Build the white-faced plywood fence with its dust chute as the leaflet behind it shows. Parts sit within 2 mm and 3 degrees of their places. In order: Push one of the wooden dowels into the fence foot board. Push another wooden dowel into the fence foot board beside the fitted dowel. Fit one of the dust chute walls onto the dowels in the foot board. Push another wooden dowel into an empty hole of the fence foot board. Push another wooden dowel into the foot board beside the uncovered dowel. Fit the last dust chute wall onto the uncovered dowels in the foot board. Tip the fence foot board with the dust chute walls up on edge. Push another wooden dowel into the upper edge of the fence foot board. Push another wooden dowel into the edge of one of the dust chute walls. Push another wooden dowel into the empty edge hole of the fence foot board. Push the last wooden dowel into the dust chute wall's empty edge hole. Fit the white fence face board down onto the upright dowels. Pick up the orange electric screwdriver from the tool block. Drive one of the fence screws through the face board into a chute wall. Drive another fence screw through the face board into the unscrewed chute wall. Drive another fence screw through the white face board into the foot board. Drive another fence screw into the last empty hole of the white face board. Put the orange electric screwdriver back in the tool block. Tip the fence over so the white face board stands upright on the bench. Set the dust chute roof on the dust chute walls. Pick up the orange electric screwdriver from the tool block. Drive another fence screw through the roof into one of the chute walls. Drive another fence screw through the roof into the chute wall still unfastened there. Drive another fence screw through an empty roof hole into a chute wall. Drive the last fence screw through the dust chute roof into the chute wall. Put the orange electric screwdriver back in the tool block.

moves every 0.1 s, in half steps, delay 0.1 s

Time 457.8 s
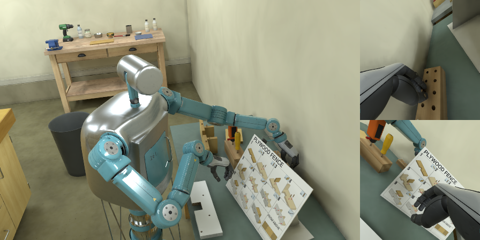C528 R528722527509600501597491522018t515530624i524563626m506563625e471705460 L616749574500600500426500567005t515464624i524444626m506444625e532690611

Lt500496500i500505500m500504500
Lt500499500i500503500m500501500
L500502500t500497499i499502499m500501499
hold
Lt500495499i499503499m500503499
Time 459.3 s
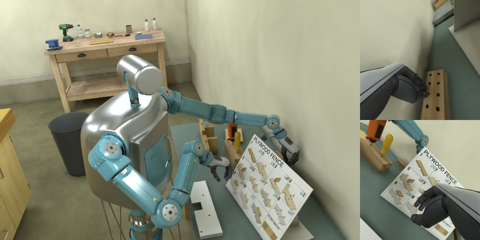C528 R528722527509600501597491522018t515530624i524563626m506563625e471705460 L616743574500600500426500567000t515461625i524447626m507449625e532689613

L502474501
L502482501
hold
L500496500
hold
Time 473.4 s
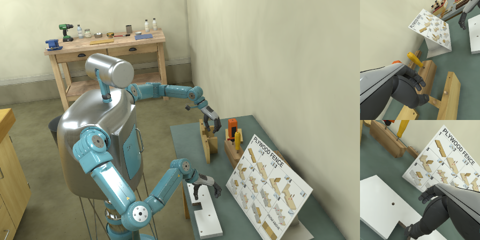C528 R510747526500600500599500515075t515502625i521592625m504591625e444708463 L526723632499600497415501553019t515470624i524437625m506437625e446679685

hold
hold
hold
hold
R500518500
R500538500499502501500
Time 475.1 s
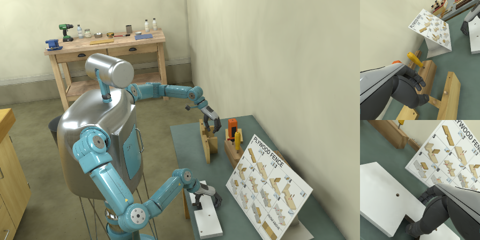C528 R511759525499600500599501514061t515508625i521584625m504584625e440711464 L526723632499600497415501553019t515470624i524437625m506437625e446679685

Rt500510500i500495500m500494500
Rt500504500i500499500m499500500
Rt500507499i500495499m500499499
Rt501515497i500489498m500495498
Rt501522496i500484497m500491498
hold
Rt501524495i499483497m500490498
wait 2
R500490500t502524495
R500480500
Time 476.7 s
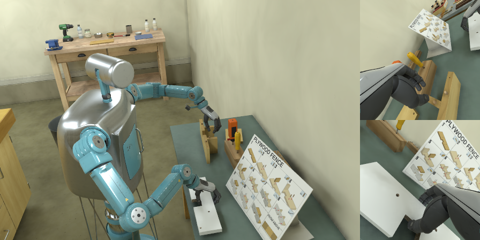C528 R511752525500600500599500514048t515515624i520577625m504577625e442710463 L526723632499600497415501553019t515470624i524437625m506437625e446679685

hold
hold
hold
hold
R480486503e496496490
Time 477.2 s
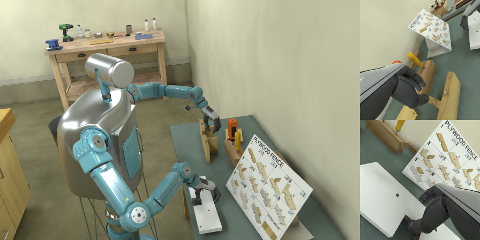C528 R511751525500600500599500514048t515515624i520577625m504577625e442709463 L526723632499600497415501553019t515470624i524437625m506437625e446679685

R455474506e487496484
R432464508e480500483
R422462510e479504484
R431464510e483504489
R448470507e489502491
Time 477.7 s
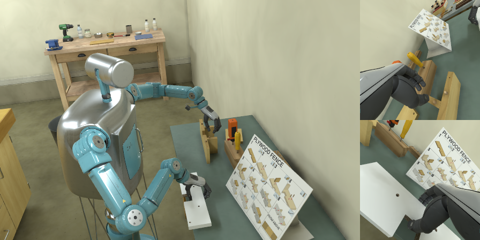C528 R498745527500600500599500514048t515515624i520577625m504577625e438709460 L526723632499600497416501553019t515470624i524437625m506437625e446679685

R470482504e494500497
Re499500499
hold
hold
R500498500
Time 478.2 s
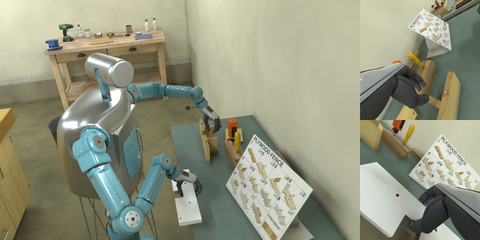C528 R491741527500600500599500514048t515515624i520577625m504577625e437710459 L526723632499600497415501553019t515470624i524437625m506437625e446679685

Rt500524495i500484497 B500502503
B500507513
B500514528
B499521542
B499527553
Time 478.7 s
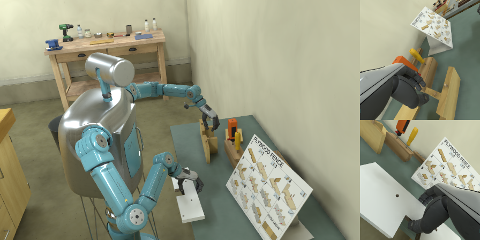C528 R493741534500600500598500518048t514515624i521577625m504577625e441710464 L524723640499600497413501550019t515470624i524437625m506437625e441679690

B499531562
B498534568
B498536570
B498535569
B498533566
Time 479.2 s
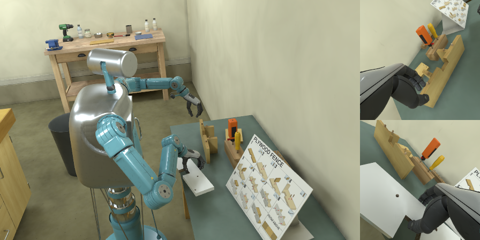C528 R497741576500600500591500541048t514515624i521577625m504577625e464710495 L501723686500600496404501528019t515470624i524437625m506437625e409679715

B498530559
B499525550
B499519538
B499512524
B500505510
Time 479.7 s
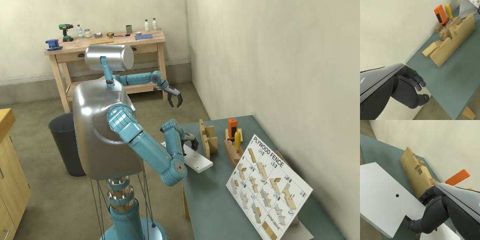C528 R492741612500600499580501559048t514515624i521577625m504577625e477710526 L473723722501600496400501507019t515470624i524437625m506437625e377679729

hold
hold
hold
Rt502524495
hold
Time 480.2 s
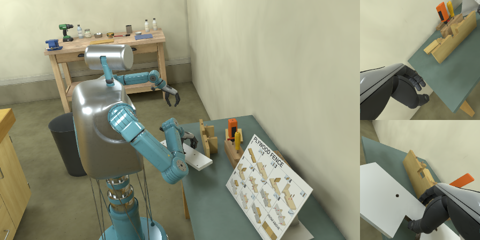C528 R491741615500600500579500561048t514515624i521577625m504577625e477710529 L470723724501600496400501505019t515470624i524437625m506437625e374679730

hold
E498500
E485499
E458496
E425494
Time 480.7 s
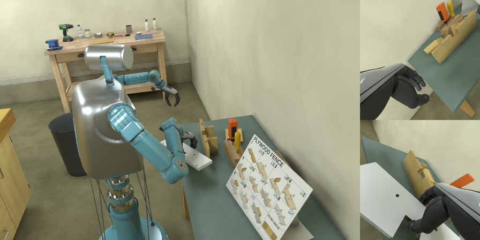C528 R491741615500600500579500561048t515515624i521577625m504577625e477710529 L470723724501600496400501505019t515470624i524437625m506437625e374679730

E394491
E375490
E369489
E378490
E401492
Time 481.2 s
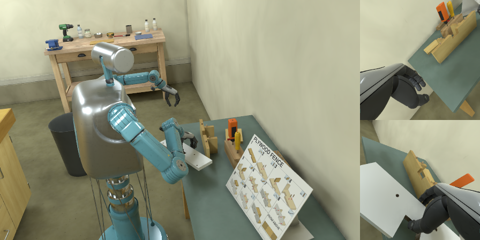C528 R491741615500600500579500561048t515515624i521577625m504577625e477710529 L470723724501600496400501505019t515470624i524437625m506437625e374679730

E436495
hold
hold
hold
hold
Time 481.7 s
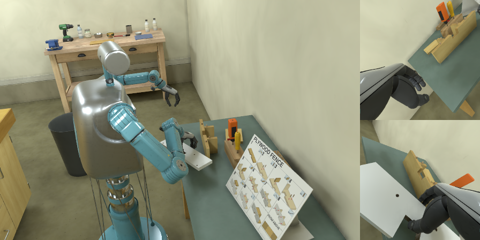C528 R491741615500600500579500561048t515515624i521577625m504577625e477710529 L470723724501600496400501505019t515470624i524437625m506437625e374679730

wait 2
R513480511500506500500
R528460526498514499500
R545446544498522499500
R554444554497526501500
R562450561499528502500
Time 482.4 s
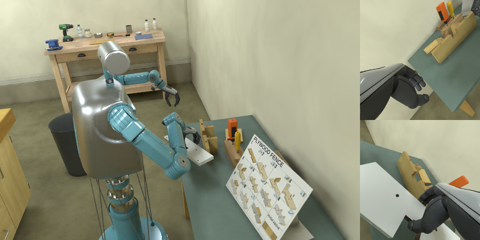C528 R496734620500600499585500553048t515514624i521576625m504577625e481709538 L470723724500600496400501505019t515470624i524437625m506437625e374679730

R568460563502530501500
R571472566502532501500
R572480567500532500500t503525495m501492499e513464587
R574486568501532498500e511458586
R574488568501530498500e506456584
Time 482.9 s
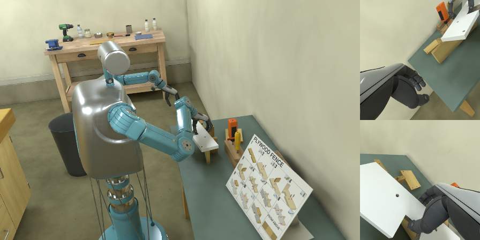C528 R514725637498600499596502528048t515515624i521577625m504577625e486702562 L470723724500600497400501505019t515470624i524437625m506437625e374679730

R568490561501528498500e498456581
R559494551501524498500e501450567
R537506532501514498500e503464536
R516516513e503486510
R506518502e503498497
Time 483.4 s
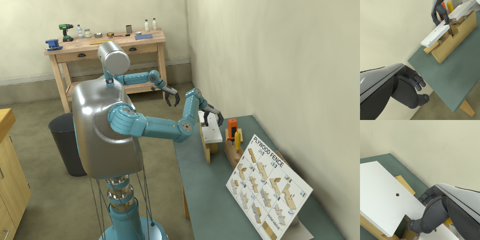C528 R530725651498600499600502505048t516514624i521577625m505577625e487690581 L470723724500600496400501505019t515470624i524437625m506437625e374679730

R503512499501500498500e505496493
R502504501e504496495
Re501498498
hold
hold
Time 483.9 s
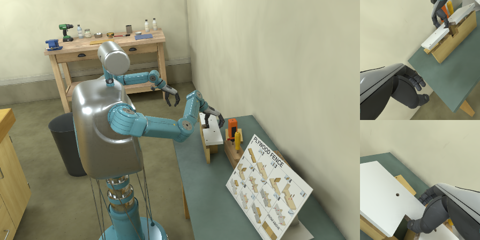C528 R531728652500600499600500505048t516514624i521577625m505577625e487690580 L470723724501600496400501505019t515470624i524437625m506437625e374679730

hold
R500506500
R500514500497500501500e503494499
R500514500e505490498
R501508498e506492496
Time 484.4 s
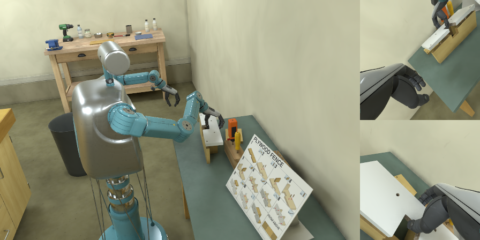C528 R531729652499600499600501505048t516514624i521577625m505577625e487690580 L470723724501600496400501505019t515470624i524437625m506437625e374679730

R499508497t500525495e503498497
R500506500
R500504500
R500504500
hold
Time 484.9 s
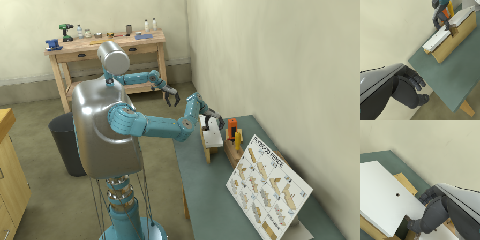C528 R531731651499600498600501505048t515514624i521576625m505577625e488689580 L470723724501600496400501505019t515470624i524437625m506437625e374679730

R500504500
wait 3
R500506500t500513498i500492499m500496499
Rt501500500i500499500m500499500
Rt500499500i500501500m500501500
Rt500499500i500502500m500502500
Rt500499500i500502500m500503500
Rt500498500i500503500m500503500
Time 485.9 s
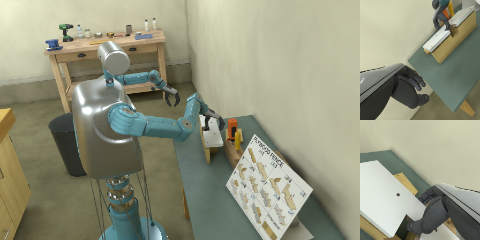C528 R531732652499600498600501505052t515512624i521579625m504579626e488689580 L470723724501600496400501505019t515470624i524437625m506437625e374679730

Rt500492500i500508500m500508500
Rt500494500
hold
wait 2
Rt500501500
hold
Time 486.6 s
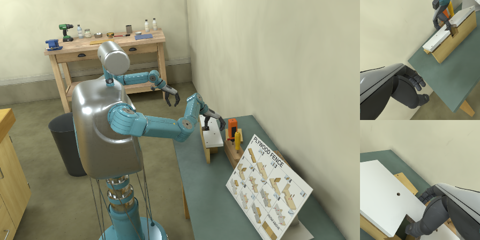C528 R531732651499600498600501505066t515506624i521587625m504587626e488689580 L470723724501600496400501505019t515470624i524437625m506437625e374679730

hold
R500482500 L516498481500508500500
R499464497500498500500t500503500i500497500m500497500 L535498460500516500500
R492456486500488500500t500509500i500491500m500492500 L552498443502522501500
R485460473500476500500t500512500i500488500m500488500 L563496432502526501500
R476474458502464501500t500503500i500498500m500499500 L569494424503530499500
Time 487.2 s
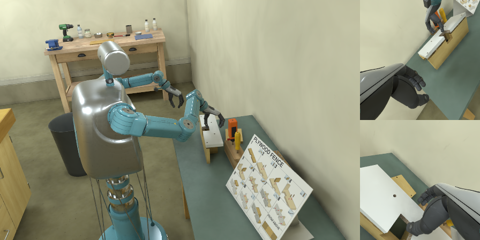C528 R530725650499600498599501511055t515512624i521581625m504582626e489688578 L478723715500600497401500517019t515470624i524437625m506437625e382684729

R469488449502456501500t500510499i500494499m500497499 L569494424503530499500
R466496444500452500500t500502500i500497500m500496500 L569496424503530499500
R466498444500452500500t500503500m500495500e513508406 L569496424500530500500
R466504446501452503500t500503500i500498500m500499500 L566500425500530500500
R466506446501452503500t501514498i500492499m500497499 L566502425501530498500
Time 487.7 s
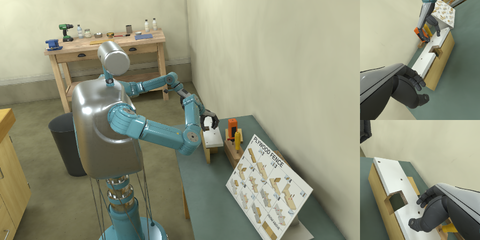C528 R522722636501600499587500550041t515519624i521574625m504575625e494692555 L497721695499600498410500544019t515470624i524437625m506437625e406692722

R469508447502456501500t500503500i500498500m500498500 L566508425503528499500
R473508455500462500500t499496500i500502500m500499500 L565510427503528499500
R483508472499476502500t499492501i500505501 L556512438501524498500
R493506491 L544514453501518498500
R500514500 L523522475500510500500
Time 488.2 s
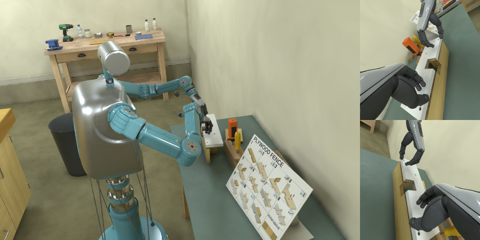C528 R515724625500600500567500574039t515520624i521574625m504574625e493692536 L513724676500600500423500564019t515470624i524437625m506437625e427692709

R499524502500500500500 L507526492
R500526500 L500526500
R500522500 L499522502501500498500
R501524498 L499524504
R499530497 L496532505m500498501
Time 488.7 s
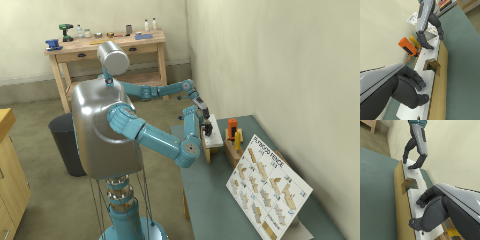C528 R515728626501600501567499575040t515520624i521574625m504574625e492694535 L515728674501600500426501567017t515470624i524438624m506438625e430693705

R498536495 L495536507i500498501
R498540495 L494542509i500497502m500497502
R498544495m499501501 L494546509m500496502
R498548495 L494548510i500496502
L494550510i500495502m501495502
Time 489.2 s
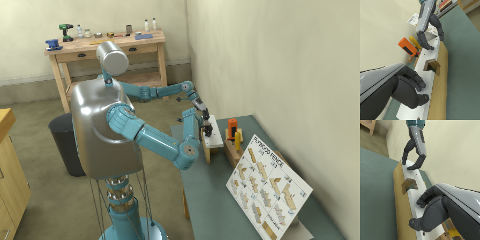C528 R515730626503600504566495575040t515519624i521574625m504574625e491696534 L515729674504600498426504567016t515470624i523439624m506439624e429694705

Ri501502501
R498538493 L496540509i501494502m501494502
R500530496m500502502 L496534509i501493503
L497532507
Li501493503m500494503
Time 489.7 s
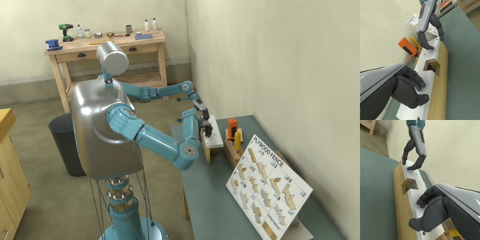C528 R515730626503600504566495575040t515519624i521574625m504574625e491696534 L515729674503600498426504567018t515470624i523438625m507437625e429694705

R500530496i502502502
L497534507i501492502
hold
Li501492502
hold
Li501491502m500497502
Ri501503500 Li502491502
R497536497 L497538507
R497546497 L496546509i502490502
